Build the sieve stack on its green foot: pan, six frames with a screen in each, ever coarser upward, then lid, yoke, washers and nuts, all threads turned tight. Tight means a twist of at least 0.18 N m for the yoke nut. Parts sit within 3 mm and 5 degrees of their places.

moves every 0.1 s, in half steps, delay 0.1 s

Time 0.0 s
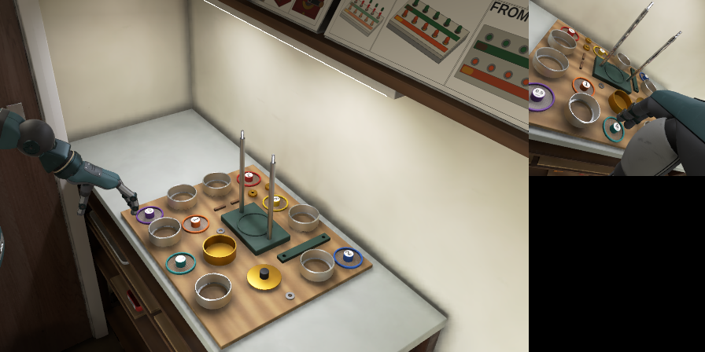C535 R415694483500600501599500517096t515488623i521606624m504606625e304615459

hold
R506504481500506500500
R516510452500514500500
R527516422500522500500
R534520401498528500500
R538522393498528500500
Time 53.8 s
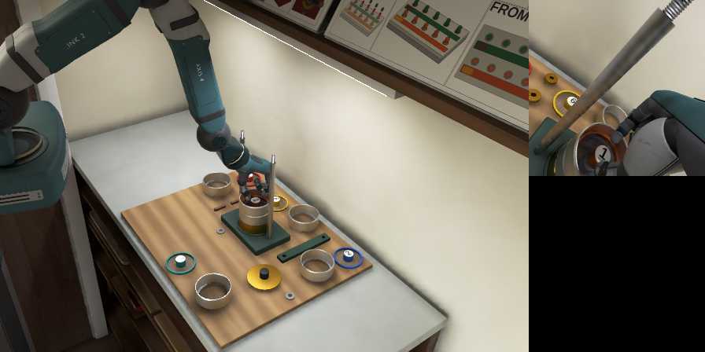C535 R500699511500600500591500542017t515525624i515569625m506545571e449563484

hold
Rm500500502
R495498495t500493500i500506500
R479490474502504498500t500481500i500518500
R464482452504510498500t500472500i500529500m500499501
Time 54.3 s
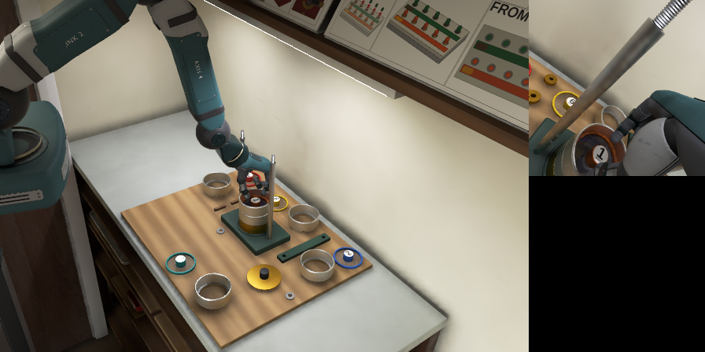C535 R498699509500600500591499541026t515518624i515575626m506545573e449562483

R455486431506516497500t500474500i500525500m500499501
R458498420506520497500
R485508421506522497500
R519514427504524500500t500499500
R555520435504524502500
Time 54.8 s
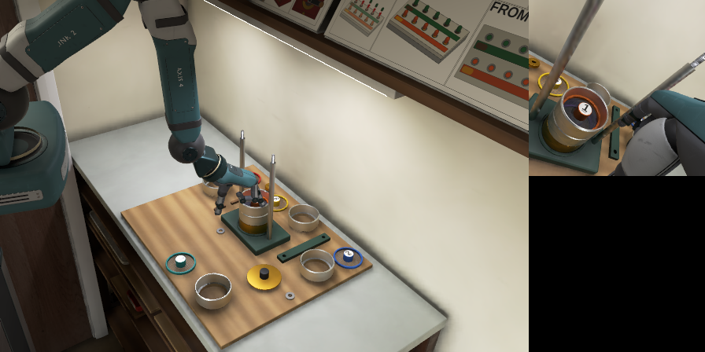C535 R493698491503600505597496523064t515492624i515601625m506544574e451560474

R584522442504524502500
R599522450504522502500
R603522455504518500500
R606524461504516500500
R607526465502514502500
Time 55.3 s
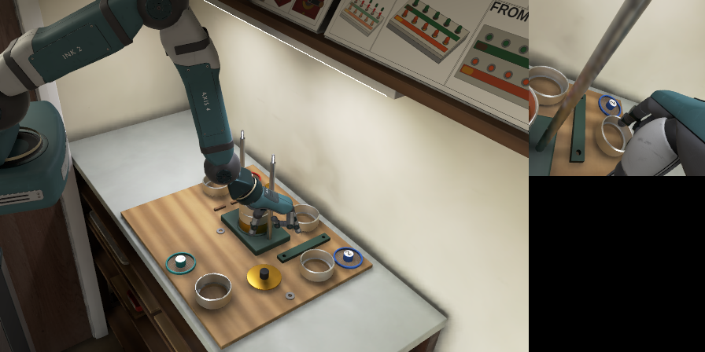C535 R518705479503600509600497504064t515493625i515601625m506544574e459570465

R602530474502512504500
R591534483502510504500
R564538492
R538538499500502500500
R516524502
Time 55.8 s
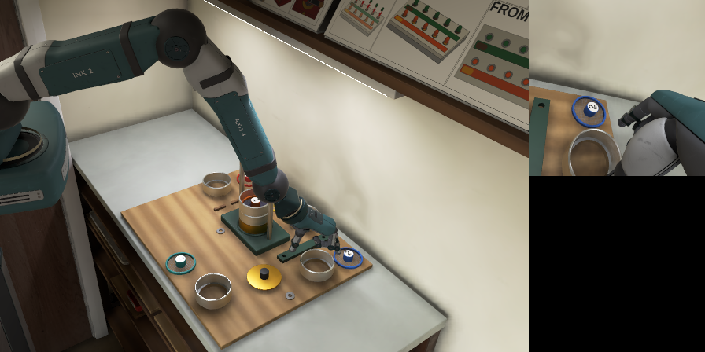C535 R538714475500599510600500497064t515493625i515601625m506544574e466585463

hold
hold
hold
R500508502500500500500
R500518502
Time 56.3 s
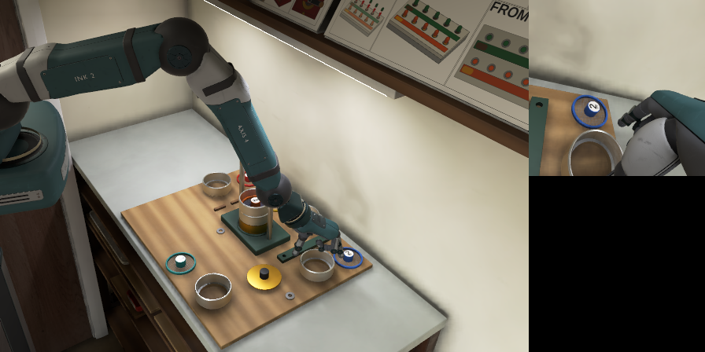C535 R538716476501599510600500497064t515493625i515601625m506544574e466587463

R500530502
R500538500
R498536500
R498526500
R500512500
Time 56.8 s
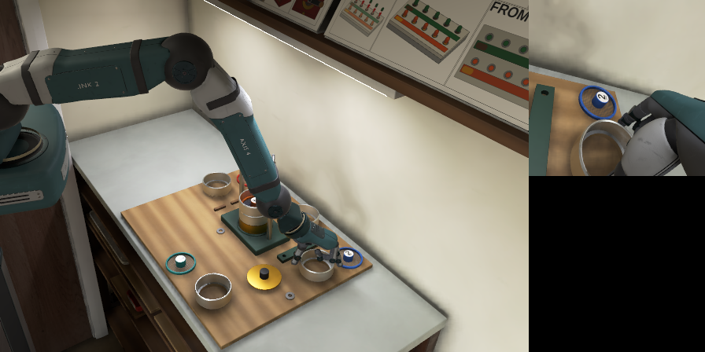C535 R538724476500599511600500497064t515493625i515601625m506544574e468594463

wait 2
R500500500
Rt500505500i500496500
Rt500504501i500495501
Rt500510502i500492502m500500498
Rt500503499i500497499m500500501
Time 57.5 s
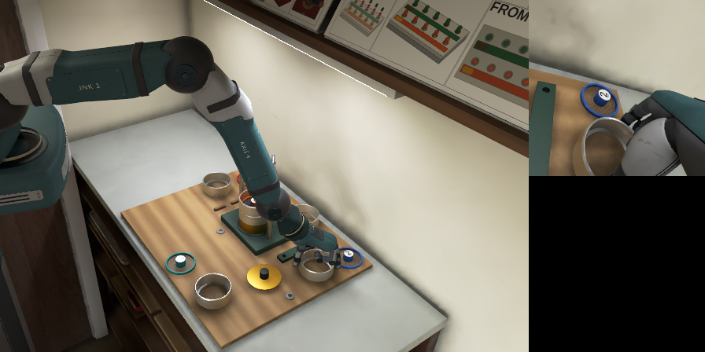C535 R538724476501599511600500497058t515497625i515596626m506544574e468595463

Rt500499500i500501500m500500501
Rt500508501i500491501m500500499
Rt500518502i500481502m500500497
Rt501525501i501475501
Ri501478501m500500497
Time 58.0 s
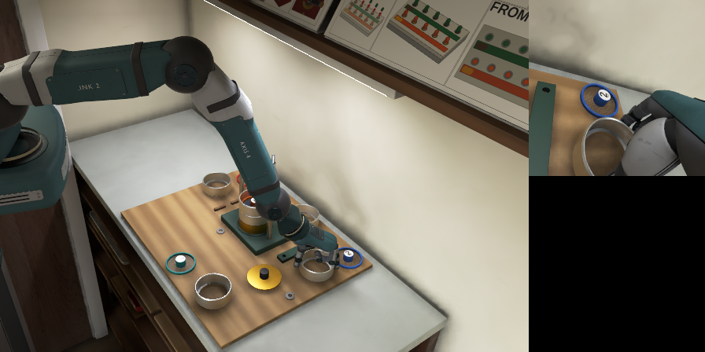C535 R538724476501599511600500497053t515500626i515592627m506544571e468595463

R500496500i501479500m500500497
R498490498m500500497
R492472497t500523500m500500497
R479456496
R454444500t500523501m500500497
R428442505500498500500
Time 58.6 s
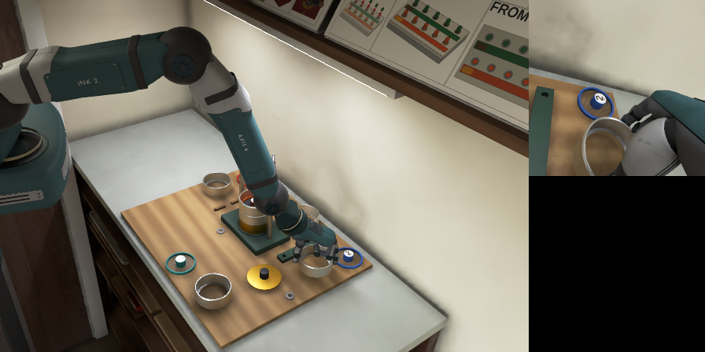C535 R535718475501599511600499497052t515500625i515592627m506544567e465585463

R415444514500496500500m500500497
R408448525500492500500
R407452531500490500500
R408454535500490500500t502522501m500501499
R408456539500488502500
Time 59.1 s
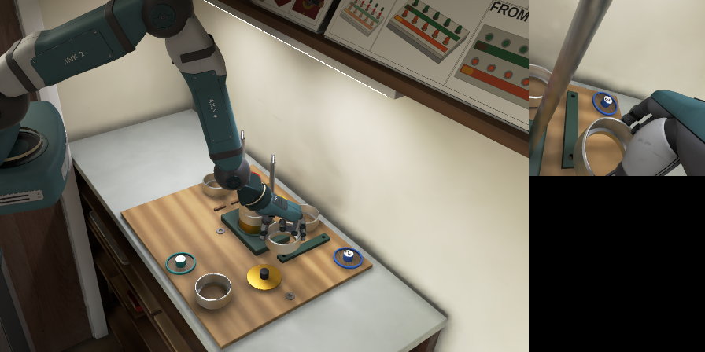C535 R512703480502599511600498503052t515500626i515592627m506544564e456566467

R411456545500486502500
R422462554500484502500
R439468562500482502500
R466474573500482502500
R495482579500482502500
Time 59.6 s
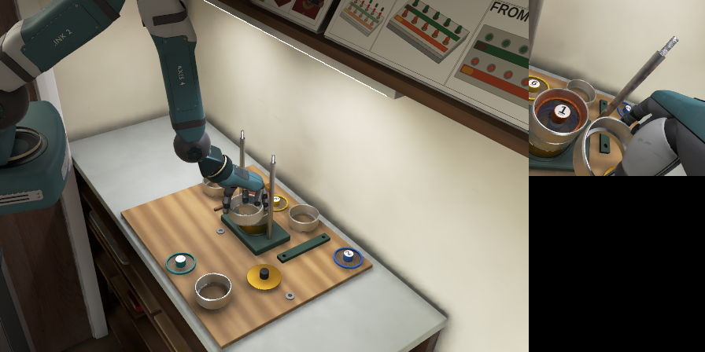C535 R492693493500599511599498517053t515500626i515592627m506545563e446555475

R522490580500484502500
R539498576500488502500
R539512556500492502500
R528520533
R514516514
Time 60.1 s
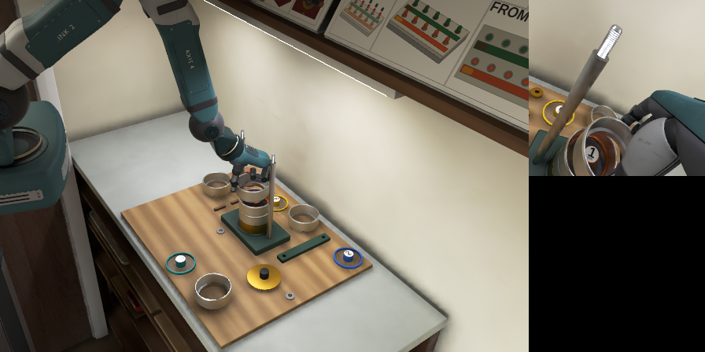C535 R499693510497599510596500527053t516500626i515592627m506545563e447559482

hold
hold
R498498500
hold
R498504500
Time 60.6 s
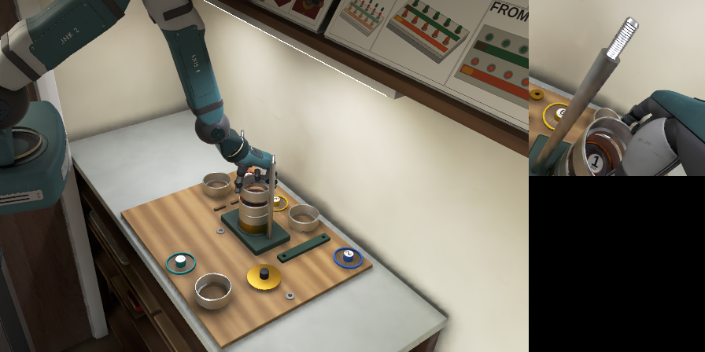C535 R500694512497599510596500528053t516500626i515592627m506545563e447560482

R498508500
R498512500t500523501
R500514500
R500514500
R500512500
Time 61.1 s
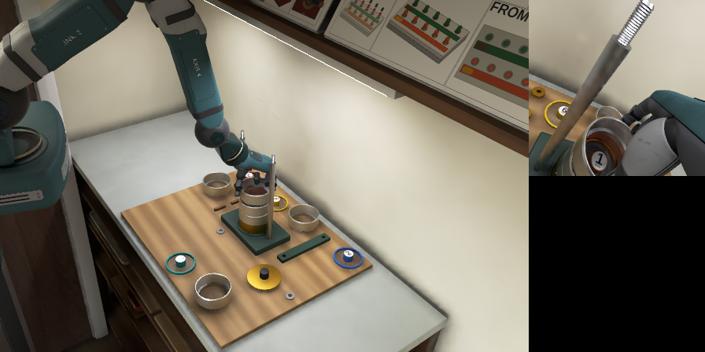C535 R500698512497599510596500528052t515501626i515592626m506545563e449562483

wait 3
Rt501517501i501484501
Rt500506501i500495501
Rt500499500i500501500
Rt500498500i500503500
Rt500496499i500501500
Rt500492498i500506499m500499505
Rt500490498i500509498m500500506
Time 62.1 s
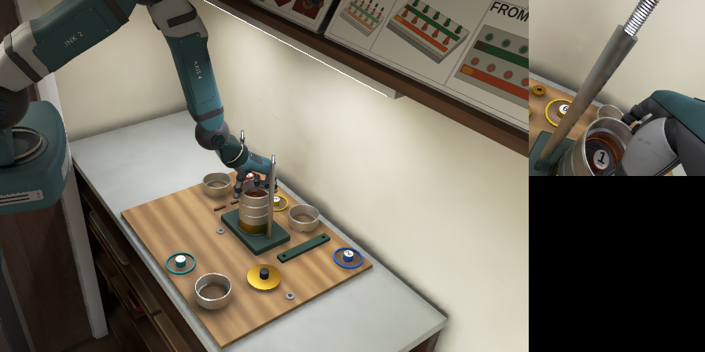C535 R500698512497599510596500528059t515496625i515596626m506545563e449563483

Ri500510497m500500506
Rt500497499i500505498m500500506
Rm500499505
hold
Rm500500502
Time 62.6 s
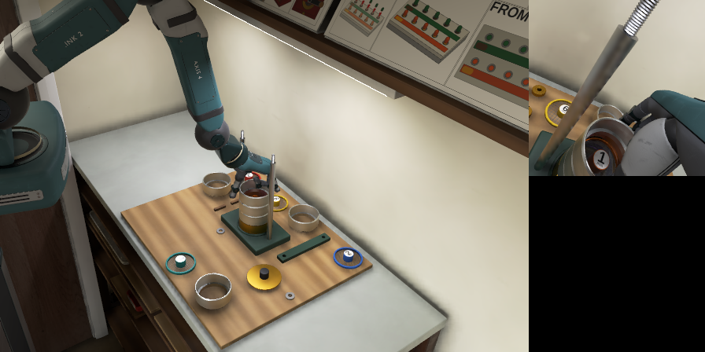C535 R500698512497599510596500528069t515488623i515602625m506543573e449563483

Rt500499500
R500492500
R500468500
R508448503498498500500
R529444509493494505500
R554452514489492509500
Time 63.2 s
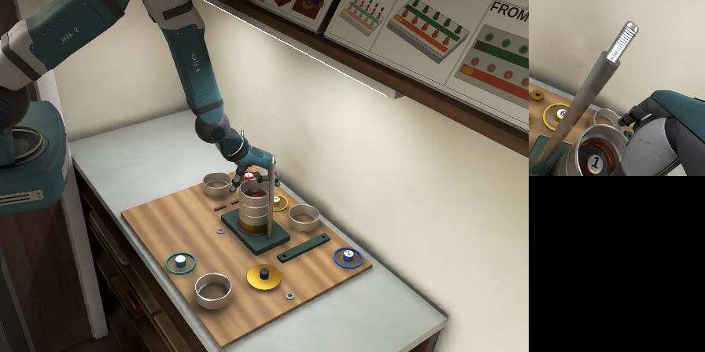C535 R501691512497600509596501529070t515487623i515601625m506544574e445557481

R578468509487494512500
R591486499489498509500
R595506485493502507500
R595524468494504503500
R590538457498506496500
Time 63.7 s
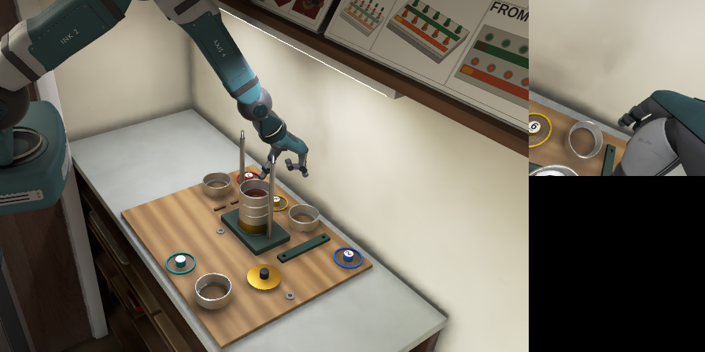C535 R523687512488599500595512530070t515487623i515601625m506544574e452565479

R583548450499508494500
R578552444501510492500
R576556443501510490500
R572558443501510488500
R570560445501508488500
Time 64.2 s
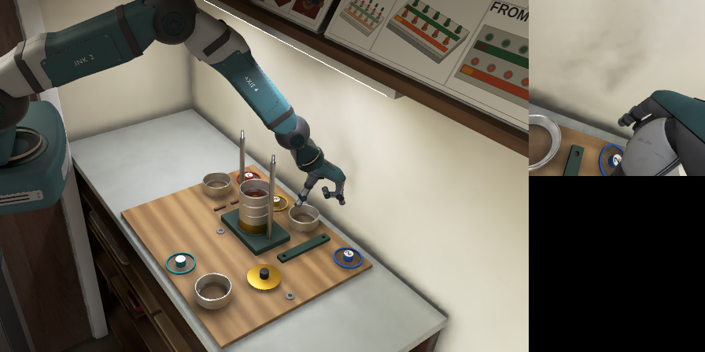C535 R544700498493600500597507523070t515487623i515601625m506544574e463583473

R566562448501508490500
R555564455501506492500
R537558469501504492500
R518544484
R507524493
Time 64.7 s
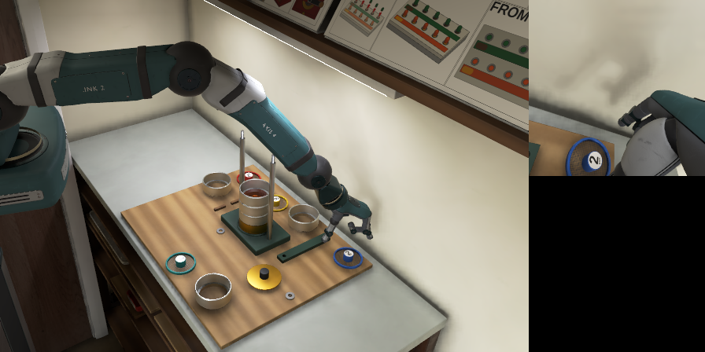C535 R558715488499600500599501517070t515487623i515601625m506544574e468601469

R502508498500500498500
hold
hold
R498504500t500508501i500493500
R498508500t500512501i500489500
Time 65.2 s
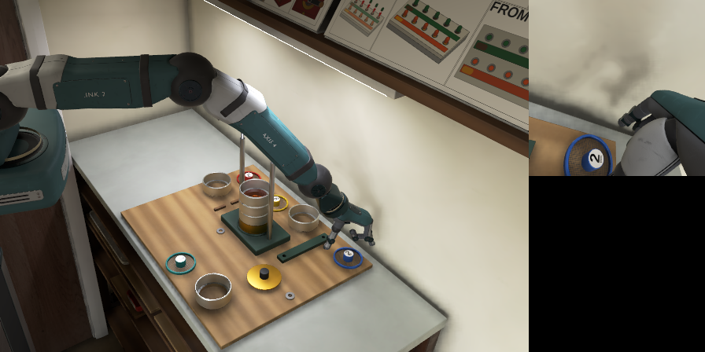C535 R559718487500600500599500517070t515488623i515601625m506544574e468604468

R498516500t500512501i500489500
R500522500t500513500i500490499
R500526500t500513500i500488500
R500526500t500513500i500487500
R500520500t500512500i500488500
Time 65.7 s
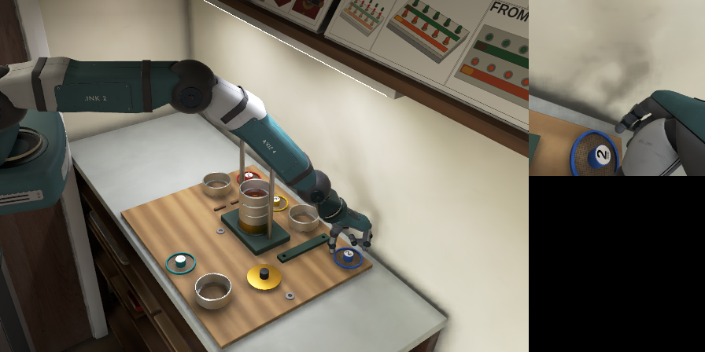C535 R558723487500600500599500517040t515508624i515582625m506544574e468610468

R500516500t500511500i500495500
Rt500499500i500499500
Rt500504499i500493499m500500499
Rt501513498i502484497m500500497
Rt502523495i503476494
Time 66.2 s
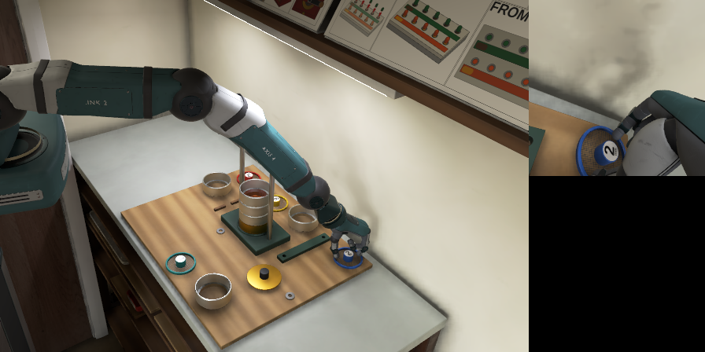C535 R559726487500600500599500517025t515517624i515571625m506544574e468612468

Rt501520496m500500497
Rt500511498i500490498m500500497
R500496500m500500497
R494478503t501512497i501489497m500500497
R489458507t502514497i502487496m500500497
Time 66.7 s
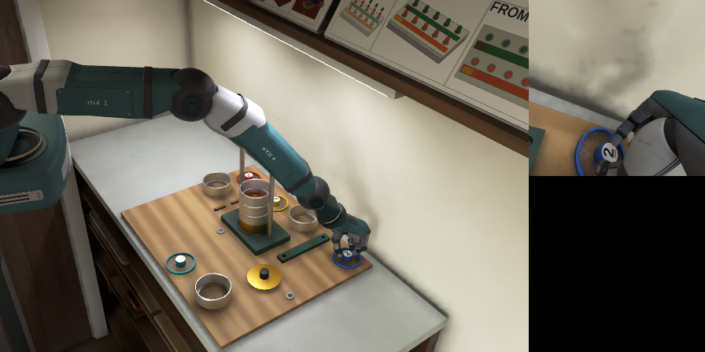C535 R558725487500600500599500517010t515527623i516561624m507544569e468610468

R474436519500496502500
R457426531498494504500i502486496m500500497
R446422541498492504500
R441426543498490504500
R439428546498490504500m500501498
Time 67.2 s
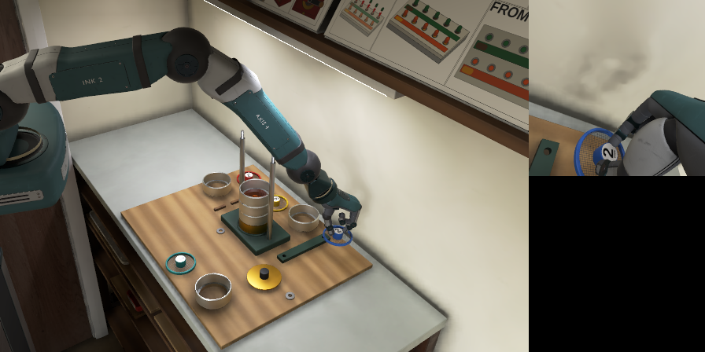C535 R549707495499600500598501522010t515527624i516561624m507544565e464586472

R437430548498490504500
R435432546498490504500
R431436547498488504500
R425442545498488502500
R418450542500488502500
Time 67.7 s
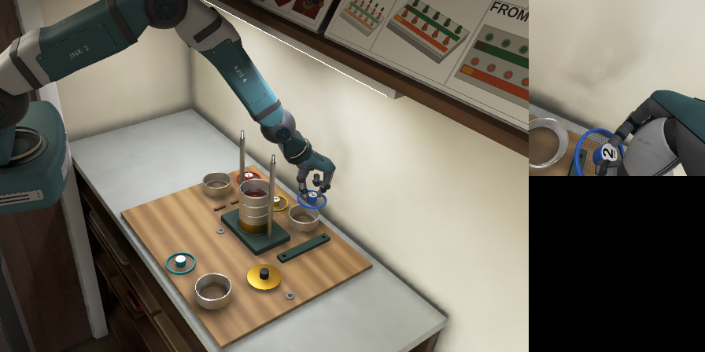C535 R531689506497600498595503532011t515527624i516561624m507545563e453565477

R409466533500490500500
R402484524502490498500
R403500514502492498500
R414512504502494498500
R437524499502496498500
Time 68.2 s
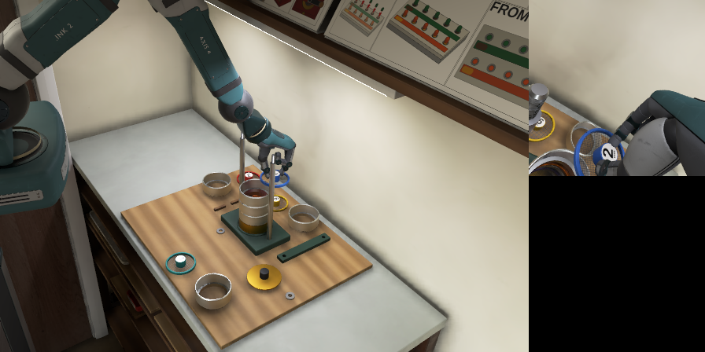C535 R507684512499600500592501540011t515527624i516561624m507545563e443554480

R462528499
R482520498
R494508501
hold
hold
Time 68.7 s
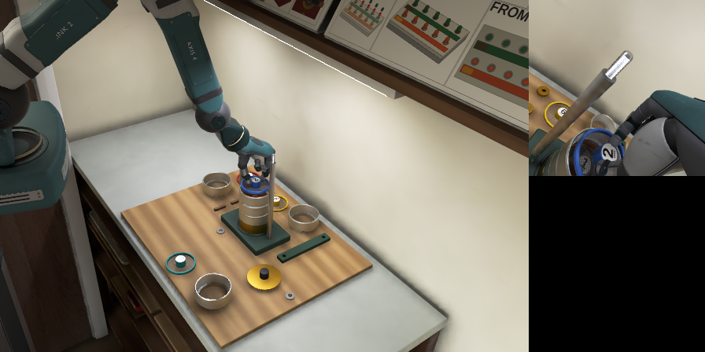C535 R500689511500600500591500541011t515527624i516561624m507545563e444555481

R500502500500500500500
R502504502502500500500
R502504502502502498500
R502506500504502498500t500514496
R502512500
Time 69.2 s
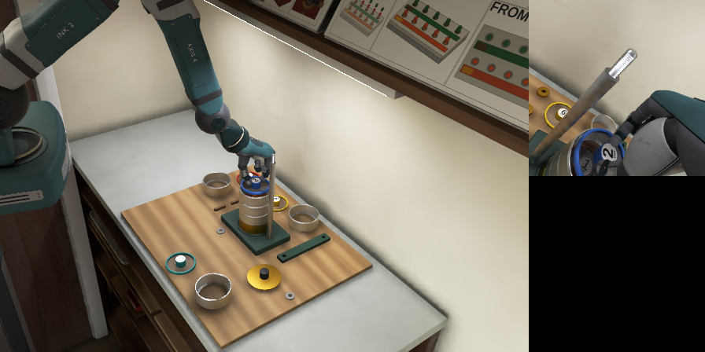C535 R500690512501600502591498541011t515527624i516561624m507545563e445556482

R502520500
R500526500
R500528500
R500524500
R500520500
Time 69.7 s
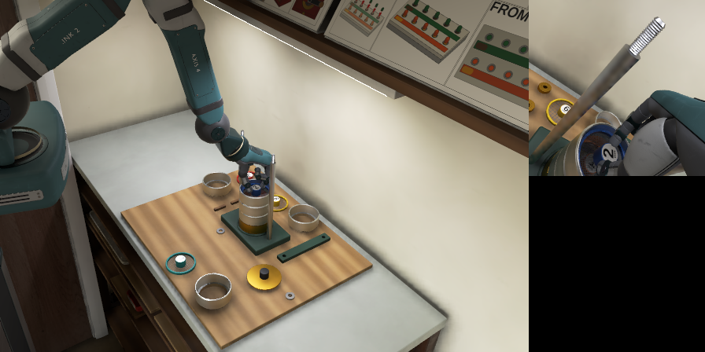C535 R500696512501600502592498540011t514527624i516561625m507545563e448561483

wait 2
R500502498
hold
Rt502510498i502489497
Rt500504499i500496499
Rt500499500i500501500
Rt500497500i500503500
hold
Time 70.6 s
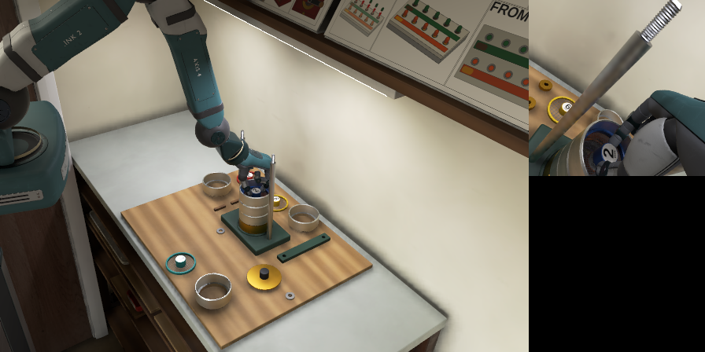C535 R500697512502600502592498540013t514525624i516563625m507545563e449562484

hold
R500496500500500500500t500501500i500502500m500500501
R500476500t500501500i499504500m500499505
R500458500m500500506
R500468500i499503500m500500506
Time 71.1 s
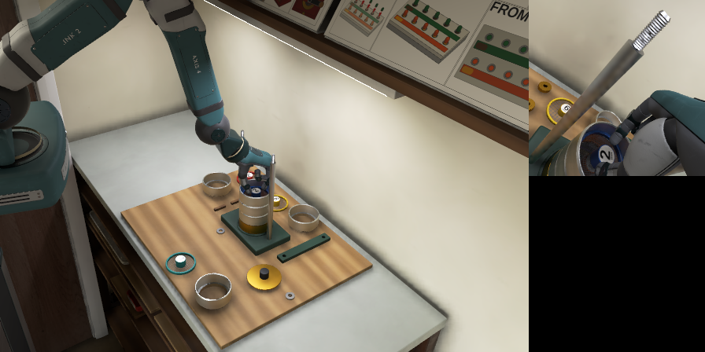C535 R500693512502600502592498540015t515525624i515567625m507544567e446559483

R500488500t501499501
hold
Rm500500502
R494498499t500494500i500507501
R469492496502498500500t500482500i500519501m499500502
